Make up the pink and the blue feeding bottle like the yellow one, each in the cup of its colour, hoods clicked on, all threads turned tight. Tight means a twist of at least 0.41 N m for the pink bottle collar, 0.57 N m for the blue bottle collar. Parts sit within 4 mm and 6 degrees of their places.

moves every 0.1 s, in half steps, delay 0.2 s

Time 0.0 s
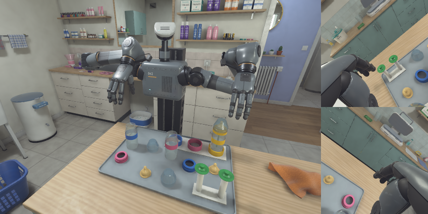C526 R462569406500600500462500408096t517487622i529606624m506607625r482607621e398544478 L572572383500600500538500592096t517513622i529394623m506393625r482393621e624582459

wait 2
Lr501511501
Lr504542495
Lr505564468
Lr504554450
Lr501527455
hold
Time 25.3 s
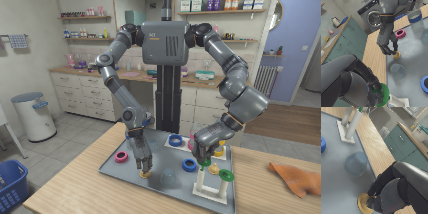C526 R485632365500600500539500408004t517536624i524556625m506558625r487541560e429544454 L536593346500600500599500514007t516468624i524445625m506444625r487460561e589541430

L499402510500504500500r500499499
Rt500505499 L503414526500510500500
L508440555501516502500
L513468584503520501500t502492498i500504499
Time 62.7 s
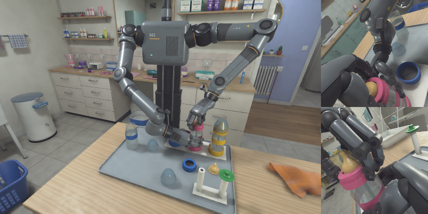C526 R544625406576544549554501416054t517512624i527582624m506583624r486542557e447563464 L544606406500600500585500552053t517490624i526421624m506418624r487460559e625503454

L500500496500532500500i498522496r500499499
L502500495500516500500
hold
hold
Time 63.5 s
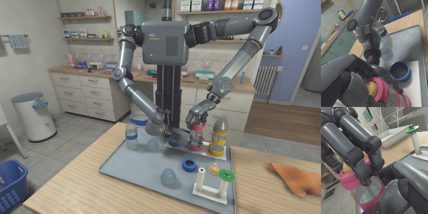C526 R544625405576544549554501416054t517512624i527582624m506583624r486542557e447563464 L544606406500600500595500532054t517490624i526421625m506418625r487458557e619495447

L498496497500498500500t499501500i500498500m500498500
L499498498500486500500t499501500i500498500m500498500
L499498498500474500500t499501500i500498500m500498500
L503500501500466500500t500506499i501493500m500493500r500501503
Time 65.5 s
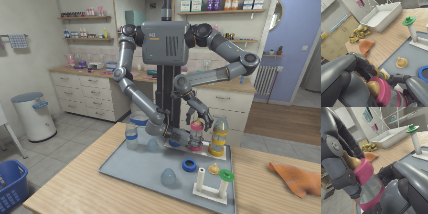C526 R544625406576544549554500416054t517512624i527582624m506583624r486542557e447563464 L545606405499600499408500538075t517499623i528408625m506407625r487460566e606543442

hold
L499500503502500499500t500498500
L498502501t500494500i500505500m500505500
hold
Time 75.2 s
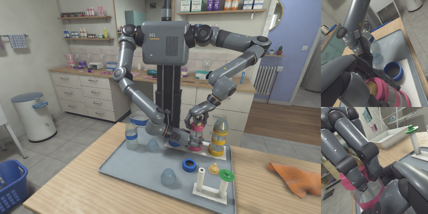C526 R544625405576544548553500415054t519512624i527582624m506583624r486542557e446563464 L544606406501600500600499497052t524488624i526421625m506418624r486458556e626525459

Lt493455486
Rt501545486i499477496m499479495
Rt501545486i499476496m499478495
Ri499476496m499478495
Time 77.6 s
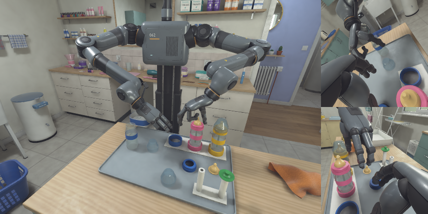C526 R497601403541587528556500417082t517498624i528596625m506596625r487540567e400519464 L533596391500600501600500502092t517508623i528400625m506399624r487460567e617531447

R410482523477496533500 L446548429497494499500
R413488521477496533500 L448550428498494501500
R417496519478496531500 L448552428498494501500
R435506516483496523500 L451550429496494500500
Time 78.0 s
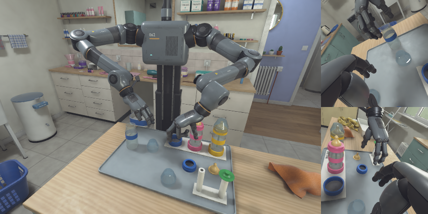C526 R477597408517598512558500418082t517498624i528596625m506596625r487540567e390514477 L521606375501600501600499506092t517508623i528400625m506399624r487460567e601540437

R456512511487496519500 L454548434496494500500
R476510507 L462540448498494501500
R492504502497500504500 L473530460498496501500
L487516477
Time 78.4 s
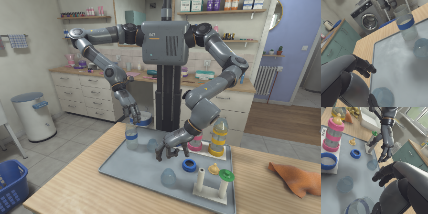C526 R464598410501600501560500420082t517498624i528596625m506596625r487540567e387514483 L511615363500600501600500510092t517508623i528400625m506399624r487460567e586544431

L498506492
hold
hold
hold
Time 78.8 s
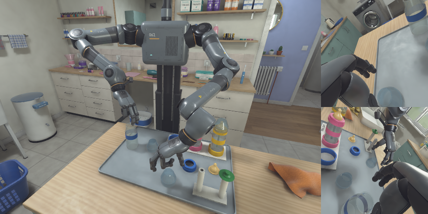C526 R463598410500600500560500420082t517498624i528596625m506596625r487540567e387514484 L508620357500600501599500512092t517508623i528400625m506399624r487460567e577545428

hold
R501510497500498500500t500505500i499494500m500495500e504500491 L500516500500498500500t500494500i500505500m500505500
R501522497 L500532500499496498500
R501530497500498500500t500505500i499494500m500495500 L501546502m500505500
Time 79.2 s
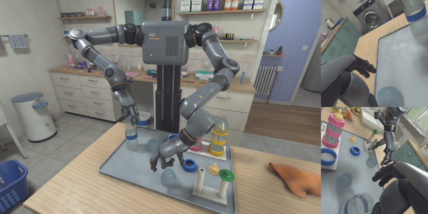C526 R463599410500600500560500420082t517498624i528596625m506596625r487540567e387514484 L508620357500600500599500512092t517508623i528400625m506399624r487460567e577546429

R499534498500498500500t500504500i499494500m500495500 L502552499t500496500i500504500m500505500
R499532498t500504500i499494500m500495500 L500552500t500495500i500504500m500505500
R500530500t500504500i499494500m500495500 L498544501t500494500i500504500m500505500
R500520500t500504500i499495500m500495500 L500530500t500495500i500504500m500505500
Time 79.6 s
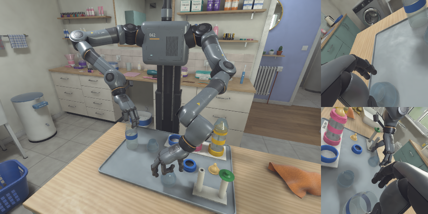C526 R463604410500600500561500421070t517503624i527589625m506590625r487540567e388517482 L508629357500600500599500513080t517502623i528405625m506404624r487460567e573549429

R500512500t500504500i500495500m500495500 L502518499t500495500i500504500m500505500
Rt500504500i500495500m500495500 Lt500495500i500504500m500505500
R500502500t500504500i500495500m500495500 L501502502t500495500i500504500m500505500
Rt500504500i500495500m500495500 Lt500495500i500504500m500505500
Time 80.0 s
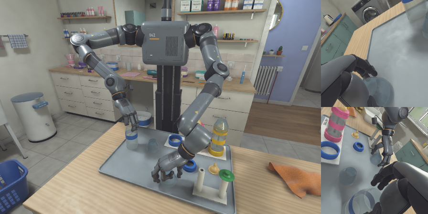C526 R463609410500600500561500421057t517508624i527581625m506583625r487540567e389521482 L508636357500600500599500514067t517495624i527411625m506412624r487460567e567550430

Rt500504500i500495500m500495500 Lt500495500i500504500m500505500
Rt500504500i500495500m500495500 L500500500t500501500i500505500m500500501
Rt500504500i500495500m500495500 Lt500501500i500500499m500499500
Rt500499500i500501500m500495500 Lt500497500i500500499m500501500r500500499
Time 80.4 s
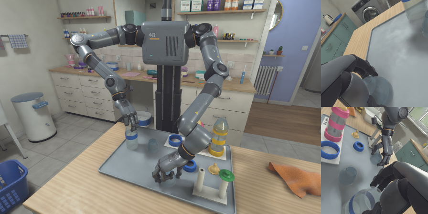C526 R463609410500600500561500421048t517512624i526576625m506578625r487540567e389521482 L508636357500600500599500513059t517491623i527415625m506416624r487460567e567550430

Rt500501500i500499500m500499500 Li500499500r500499498
Rt500504500i500499500r500500499 Li500501501m500502500r500500497
Rr500500498 Li500502501m500502500
Ri500498500m500499500r500500497 Lm500503500r500500498
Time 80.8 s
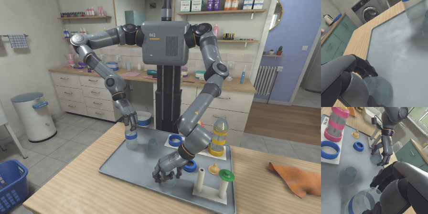C526 R463609410500600500561500421046t517512624i526574625m506575625r487540567e389521482 L508636357500600500599500514059t517491624i527415625m506415625r487459565e567550430

Rm500498499
R501500502 Lt500497500i500501500
hold
hold
hold
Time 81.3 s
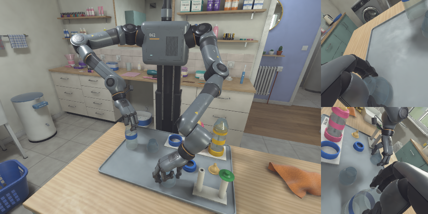C526 R463609410500600500561500421045t517513624i526574625m506575625r487540564e389521482 L508636357500600500599500514058t517491624i527416625m506416625r487460563e567550430

L502476503
L508450509e563486501
L522432527500498500500e594480509
L532424544e607476518
L539420554
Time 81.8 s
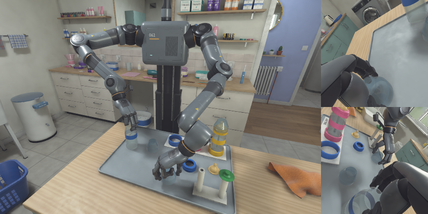C526 R463609410500600500561500421045t517513624i526574625m506575625r487540564e388521482 L509629358501600499599499514058t517491624i527416625m506416625r487460563e579548430

L541422557
L542428559
R500500500 L542428559
L543430561
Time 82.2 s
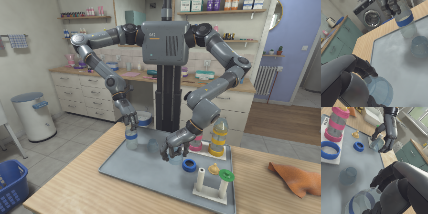C526 R463609410500600500561500421045t517513624i526574625m506575625r487540564e389521482 L517613370500600499599500514058t517491624i527416625m506416625r487460563e600542437

L546432561
L547434563
L548436565
L548440565503500501500
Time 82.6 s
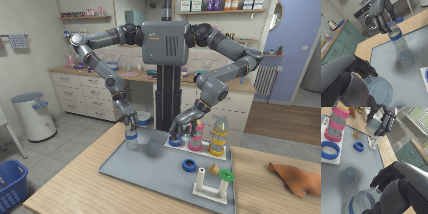C526 R463609410500600500561500421045t517513624i526574625m506575625r487540564e389521482 L526600382501600499599499514058t517491624i527416625m506416625r487460563e612534444

L552442567e555414556
L552452567
L550468564
L539494549
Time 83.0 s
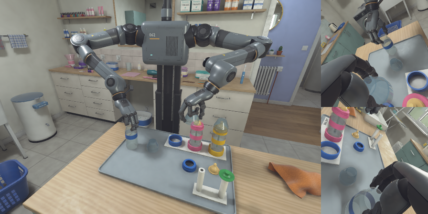C526 R464609410500600500561500421045t517513624i526574625m506575625r487540564e389521482 L537585398501600499599499514058t517491624i527416625m506416625r487460563e627514458

L523516528
R499500498 L510516510
hold
hold
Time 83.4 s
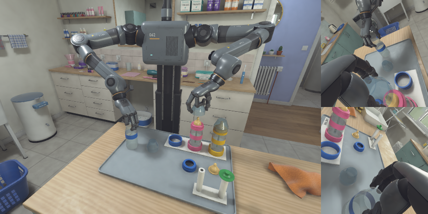C526 R464609410500600500561500421045t517513624i526574625m506575625r487540564e389521482 L544585407501600500599499514058t517491624i527416625m506416625r487460563e630506464

hold
L501512502
L503524501
L502534499
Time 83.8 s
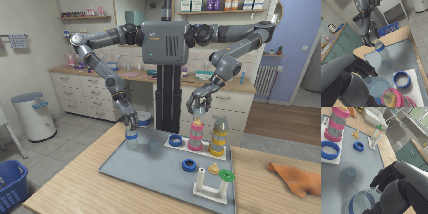C526 R463609410500600500561500421045t517513624i526574625m506575625r487540564e389521482 L544586407501600500599499514058t517491624i527416625m506416625r487460563e630507464

L502540499
L500538500
L500534500
L500528500
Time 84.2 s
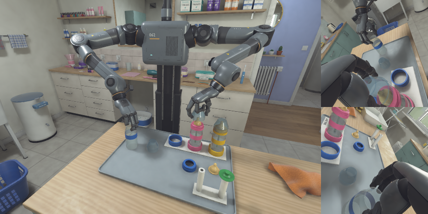C526 R463609410500600500561500421045t517513624i526574625m506575625r487540564e389521482 L545593407500600500599499514058t517491624i527416625m506416625r487460563e630512463

L501526502
L499520503
L500514500
hold
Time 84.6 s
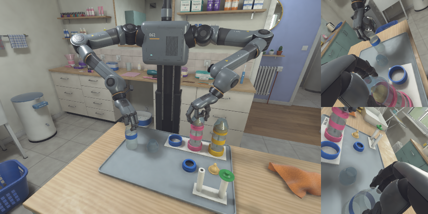C526 R463609410500600500561500421045t517513624i526574625m506575625r487540564e389521482 L545599407501600500599499514058t517491624i527416625m506416625r487460563e629516463

hold
hold
L500500500t500487500i500505500m500506499
L500502500t501473496i499513499m500513497r500499499
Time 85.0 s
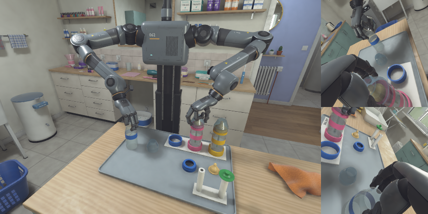C526 R463609410500600500561500421045t517513624i526574625m506575625r487540564e389521482 L545601407501600500599499514058t517491624i527416625m506416625r487460563e629517463

L500506500t503459490i499520497m500520495r500500497
L500510500t504458489i498521497m500522494
L501514502t504458488i498522496m500523494r500500497
L501518502r500500497
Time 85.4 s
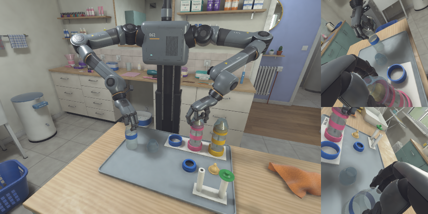C526 R463609410500600500561500421045t517513624i526574625m506575625r487540564e389521482 L545601407501600500599499514055t516488624i527417625m506417625r487459562e629518463

L501522502t505458488
L503526501r500499498
L504528503
L504530503
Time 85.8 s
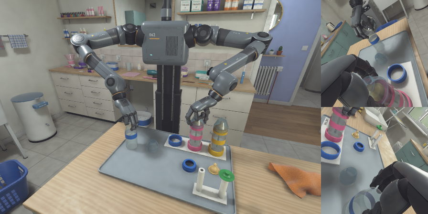C526 R463609410500600500561500421045t517513624i526574625m506575625r487540564e389521482 L544602407500600499599500514055t515489623i527418624m506418624r487459558e629518463

Lm500521495r500499499
R502502495502500499500
hold
hold
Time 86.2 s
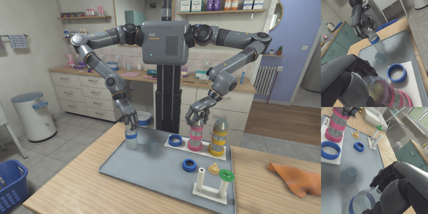C526 R463609411500600500561500421045t517513624i526574625m506575625r487540564e389521482 L544602407501600499599500514055t515489623i527418624m506418624r487458557e629519463

R502476495500502500500t501505499i500497499r500500499 Lt504466493i499515498m500516496
R504450495500504500500t501509499i500495499m500497499r500501498 L505526502t501488499i500505500m500506499
R517428497500508500500m500496499r500500497 Lt500501500i500499500m500499500
R533420497501510502500t501509499r500500497 L505520502503500501500t500501500
